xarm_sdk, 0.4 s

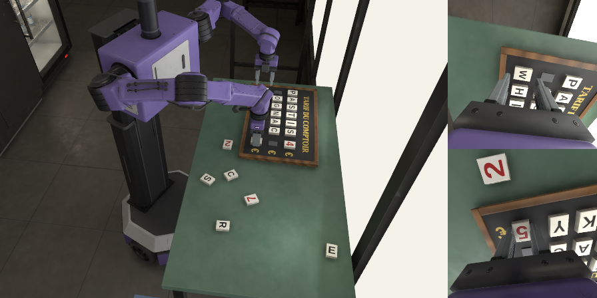R 430 109 849, 1 0 -100, -40 92 0, 32. L 295 410 892, 0 0 -100, 91 40 0, 51. Base. Camera 896 -861 1896, -37 59 -72, 84 54 1
right.set_servo_cartesian([429.7, 108.7, 849.4, -179.8, 0.3, -156.4])
right.set_gripper_position(289)
left.set_servo_cartesian([295.1, 409.6, 891.9, -179.9, 0.0, 113.8])
left.set_gripper_position(464)
base.move(0.0, 0.0, 0.0)

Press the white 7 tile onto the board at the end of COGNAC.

right.set_servo_cartesian([429.2, 108.7, 852.2, -179.7, -0.1, -156.4])
right.set_gripper_position(425)
left.set_servo_cartesian([294.6, 409.4, 891.8, -179.9, 0.0, 113.8])
